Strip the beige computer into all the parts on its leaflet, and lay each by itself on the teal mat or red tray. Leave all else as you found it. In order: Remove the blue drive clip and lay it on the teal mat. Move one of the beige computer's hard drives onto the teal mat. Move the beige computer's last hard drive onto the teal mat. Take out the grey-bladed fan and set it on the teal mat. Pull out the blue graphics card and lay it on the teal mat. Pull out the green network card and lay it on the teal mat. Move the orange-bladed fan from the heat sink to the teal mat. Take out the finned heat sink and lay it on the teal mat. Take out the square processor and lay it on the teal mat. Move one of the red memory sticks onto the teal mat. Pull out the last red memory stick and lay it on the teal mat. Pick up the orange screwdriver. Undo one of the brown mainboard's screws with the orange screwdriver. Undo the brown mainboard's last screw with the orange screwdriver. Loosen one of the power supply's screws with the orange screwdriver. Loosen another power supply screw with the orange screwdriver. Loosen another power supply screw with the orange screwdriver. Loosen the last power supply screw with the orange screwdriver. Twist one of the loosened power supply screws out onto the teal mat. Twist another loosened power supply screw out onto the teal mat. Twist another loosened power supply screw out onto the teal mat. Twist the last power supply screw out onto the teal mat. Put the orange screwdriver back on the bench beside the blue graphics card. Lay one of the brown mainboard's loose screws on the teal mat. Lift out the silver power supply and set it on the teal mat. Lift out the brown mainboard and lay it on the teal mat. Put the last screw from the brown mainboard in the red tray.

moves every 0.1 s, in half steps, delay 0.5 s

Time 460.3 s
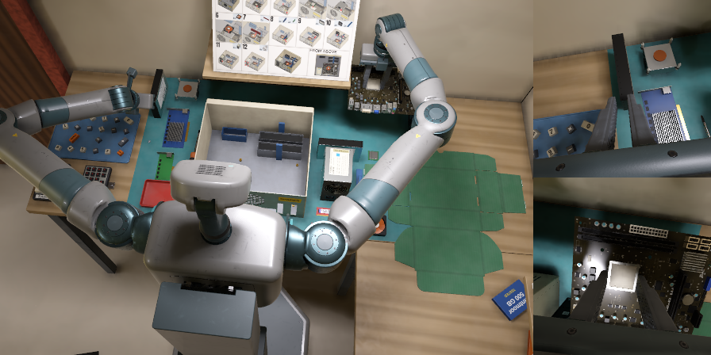C564 R589844506499600500599501489046e607773422 L397860506507582557599500489018e328775420

R497614494
R499590494
R498562496
R500542496
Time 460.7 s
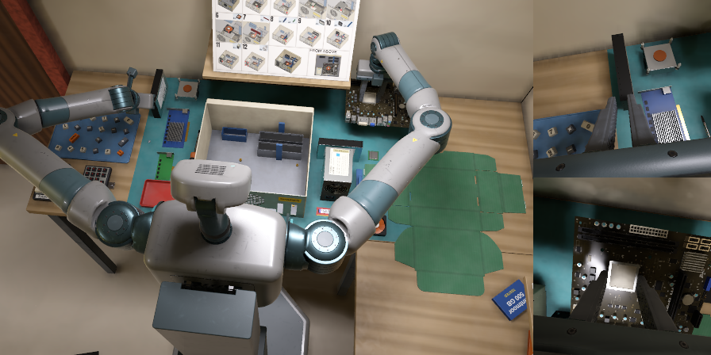C564 R589864506499600499599501489046e607784423 L397860506507582557599500489018e328775420

R500524496
hold
hold
hold
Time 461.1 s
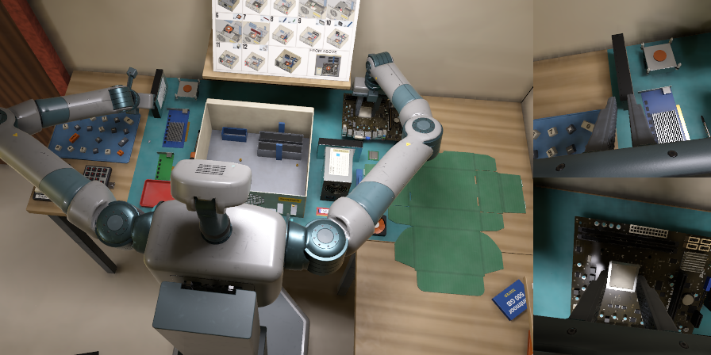C564 R589884505499600500599501489046e605794424 L397860506507582557599500489018e328775420

R500496498
hold
hold
hold
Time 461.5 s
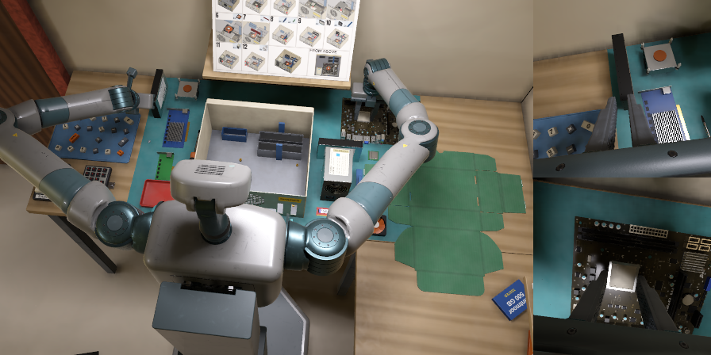C564 R589889505500600500599500489046e603797424 L397860506507582557599500489018e328775420

hold
R500498498500500500516
hold
hold
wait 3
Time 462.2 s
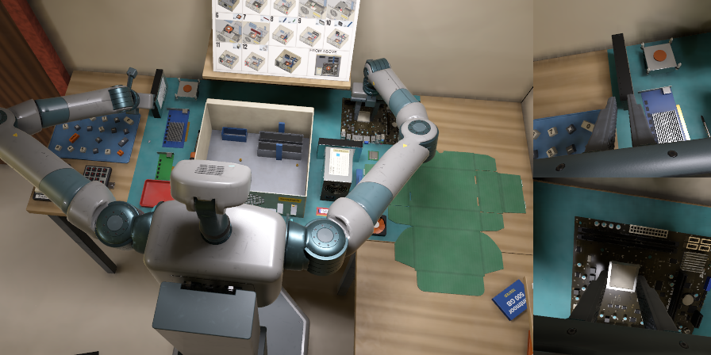C564 R589889505500600500599500489046e603797425 L397860506507582557599500489018e328775420

R502478496
R502456496500502502500
R504434496500512502500
R505428493500528500500
R518432484500560500500
R533440474500592500460
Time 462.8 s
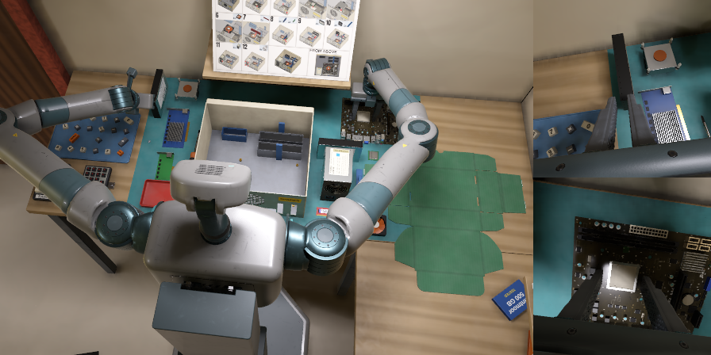C564 R589889505500600500599500489062e603797425 L397860506507582557599500489018e328775420

R550456462498616500460
R557468455498628500460
R563480451498632500489
R563488449498632500500e539484455
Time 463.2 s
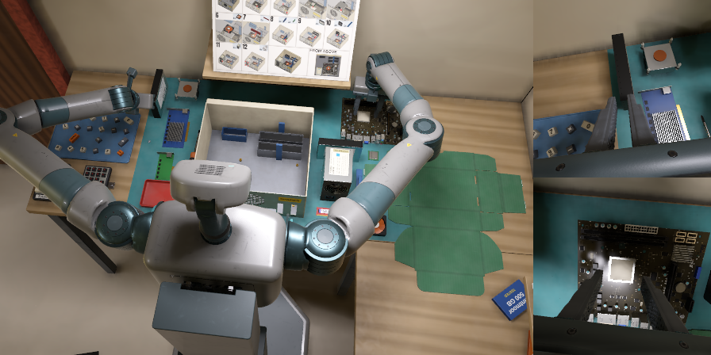C564 R589880505499600500598500480062e605793423 L397860506507582557599500489018e328775420

R565492448498632500500e537486456
R564498446500632500500
R562502447500634500500
R562508445498634500500
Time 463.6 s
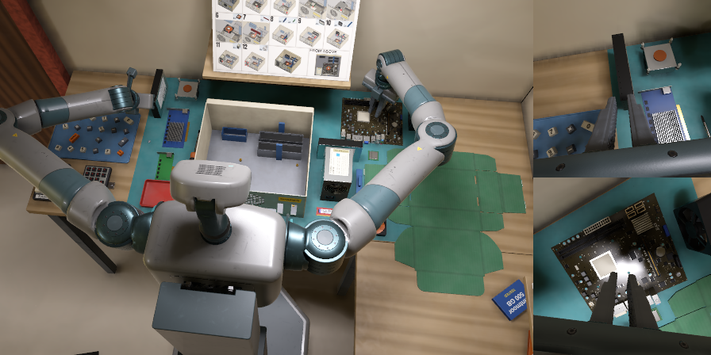C564 R596873500500600500569500427015e611789418 L397860506507582557599500489018e328775420

R560516447498634500500
R557524449498630500500
R546532459498620500500
R533534470500602500500
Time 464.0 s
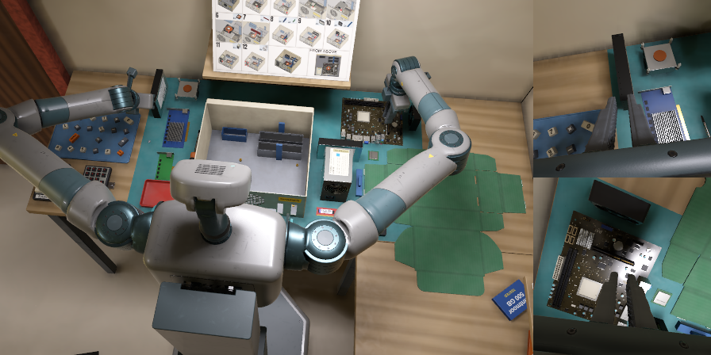C564 R607872492499600500504500400015e618786410 L397860506507582557599500489018e328774420

R518526482500568500500
hold
hold
hold
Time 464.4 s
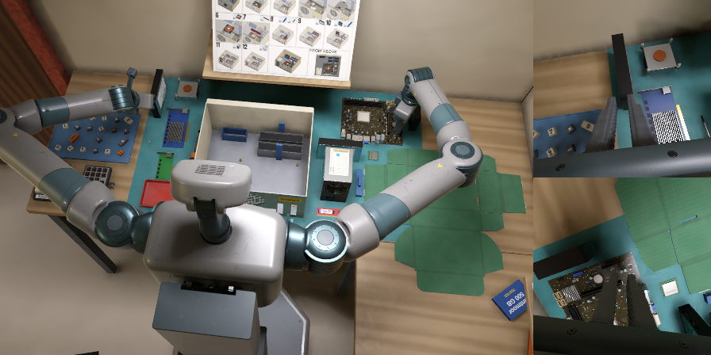C564 R616875484499600500436499423015e624787402 L397860506507582557599500489018e328774420

R500498498500502500500
hold
hold
R499518494500500498500
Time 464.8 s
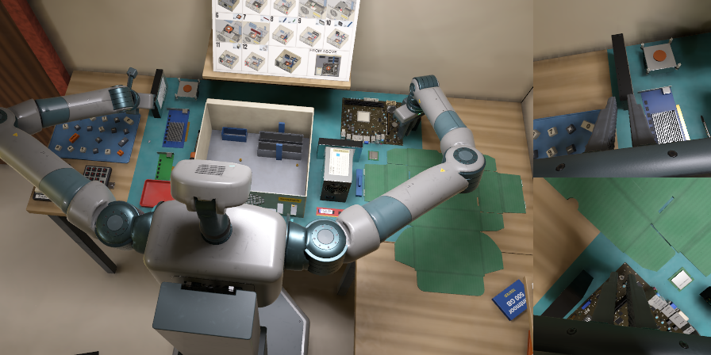C564 R619880481499600500413499451015e626789399 L397860506507582557599500489018e328774420

R501536490
R501546488
R499544492e493514509
R498532498
R494520505
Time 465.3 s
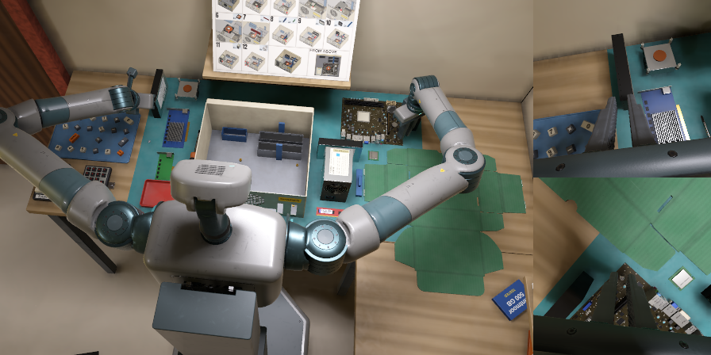C564 R619880481499600500412499452015e626789399 L397860506507582557599500489018e328774420

R496510504
hold
R498500500
hold
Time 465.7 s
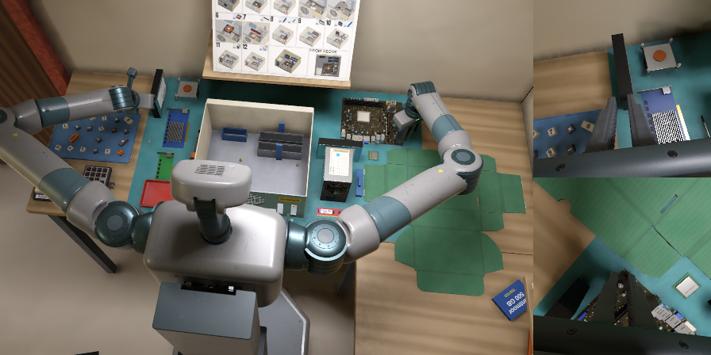C564 R620887480500600500412500452015e626792399 L397860506507582557599500489018e328774420

hold
R498498498502500498485
hold
hold
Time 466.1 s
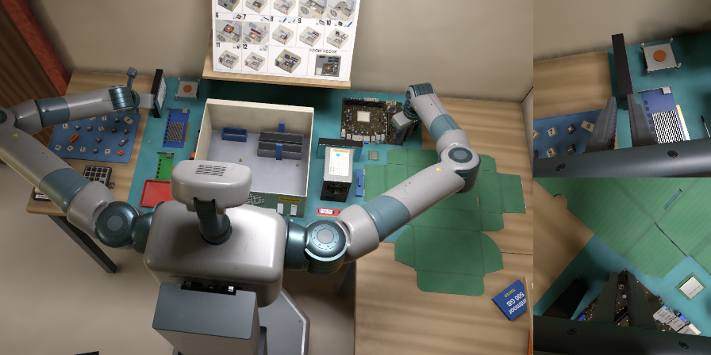C564 R619889481500600500412500452015e625793400 L397860506507582557599500489018e328775420

R500498498500500500500
hold
hold
hold
R500484498
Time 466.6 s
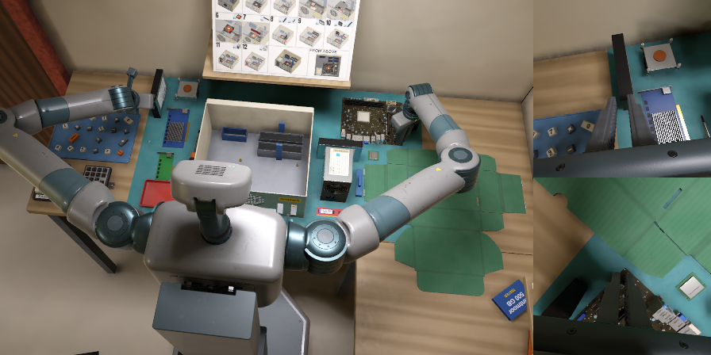C564 R619889481501600500412500452008e625792400 L397860506507582557599500489018e328775420

R500470498
R500454498
R496444496
R481436488
R462430480
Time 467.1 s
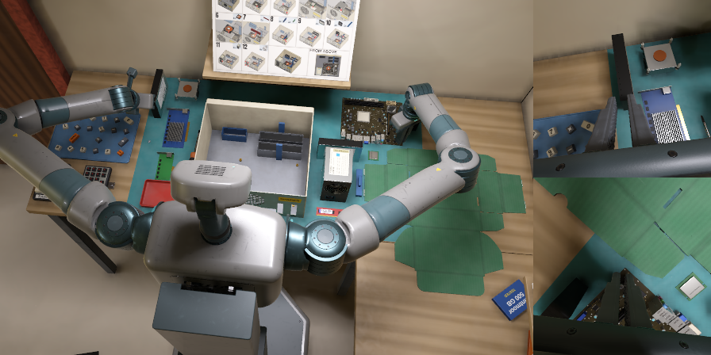C564 R619889481500600500412500452008e625792400 L397860506507582557599500489018e328775420

R435420473
R412414466500494500500
R393410464504480500500
R381412465508462499500
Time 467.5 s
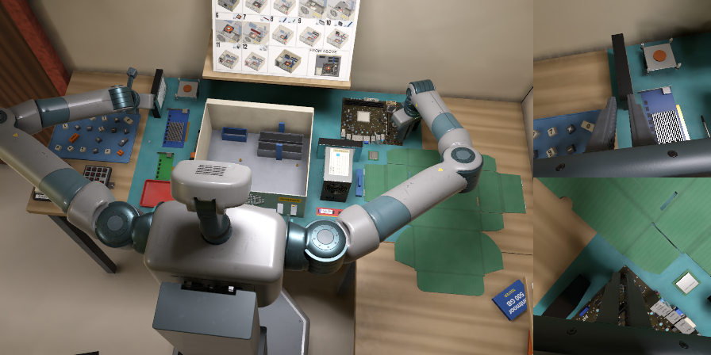C564 R619883481501600500412501452008e626790399 L397860506507582557599500489018e328775420

R374416470510446497500e502464496
R370420474512436497500e496462504
R367424479513432494500
R363430483515428492500
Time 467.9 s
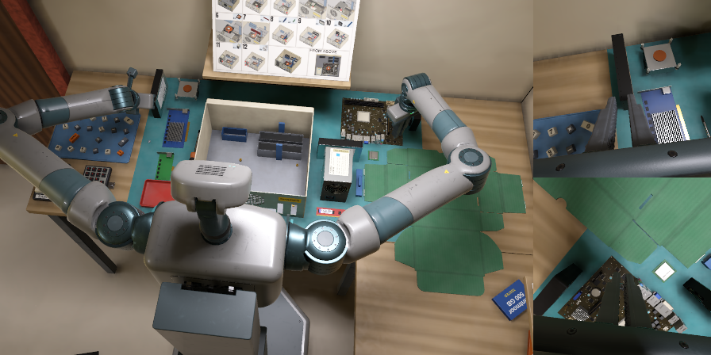C564 R611872478501600501412501452008e628785396 L397860506507582557599500489018e328775420

R360434488515428490500
R358438490515428488500
R356442494515428486500
R355446498515428486500e446464575
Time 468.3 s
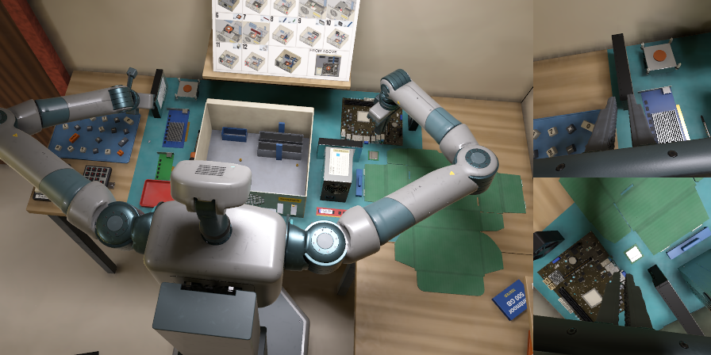C564 R592859473502600506427506432008e629779393 L397860506507582557599500489018e328774420

R353452501514428484500e437462582
R354456505514428482500e427462587
R352462507514430480500e414462592
R350464511514430478500e402462596
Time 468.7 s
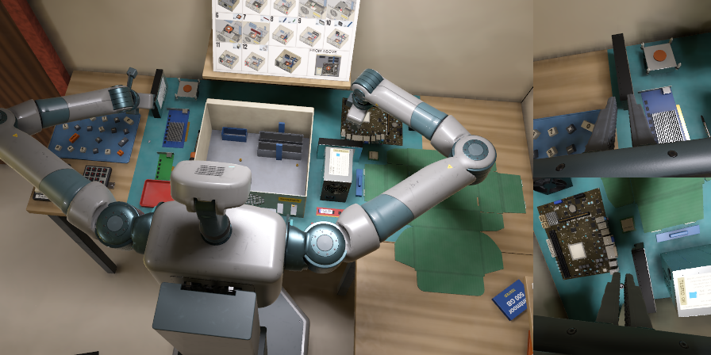C564 R570848471503599516458515410008e626774398 L397860506507582557599500489018e328775420

R349468515513432476500e390462597
R349472517515432476500e382464592
R349476519515432474500
R349480521515432472500
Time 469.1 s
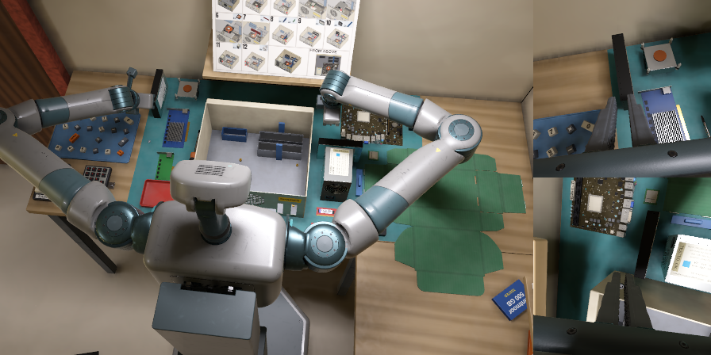C564 R547840472504597525498525403008e617769411 L397860506507582557599500489018e328774420

R350486523515432470500
R350490525515434470500
R350494527514434468500e350478559
R350496529514436466500e345478550
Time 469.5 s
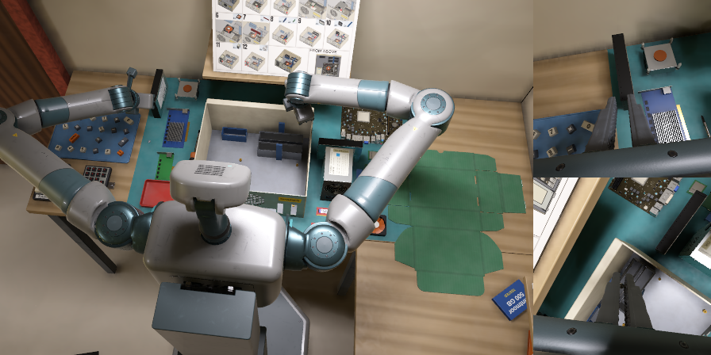C564 R523835474505594533537529412008e600762426 L397860506507582557599500489018e328775420

R351500531514436464500e340478540
R353504531512438464500
R352510529512442466500
R352514529511450469500
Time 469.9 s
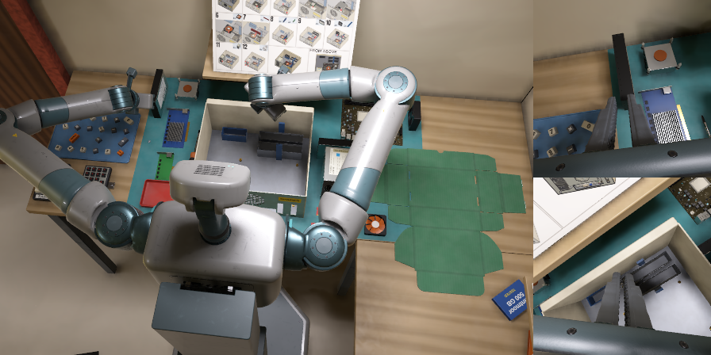C564 R499833479506590542570526434008e578758438 L397860506507582557599500489018e328775420

R354518527509464477500
R356522522506478485500
R367522517
R385522511
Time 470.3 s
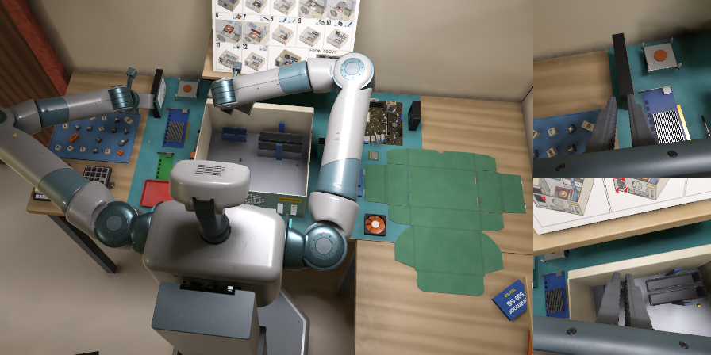C564 R475833484507586551592514464008e553754446 L397860506507582557599500489018e328775420

R424514505
R460508501
hold
hold
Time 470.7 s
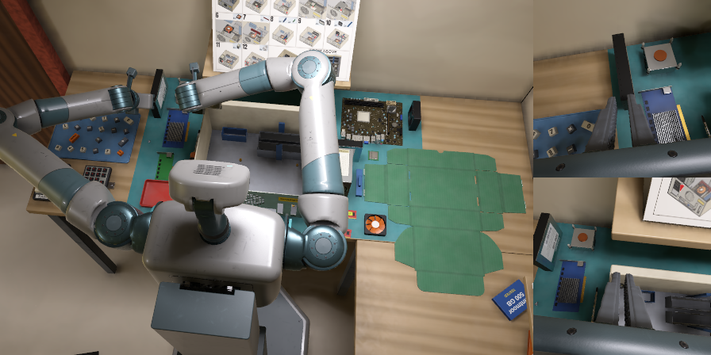C564 R452836489508582556599500486008e528755448 L397860506507582557599500489018e328774420

hold
R502498498
hold
hold
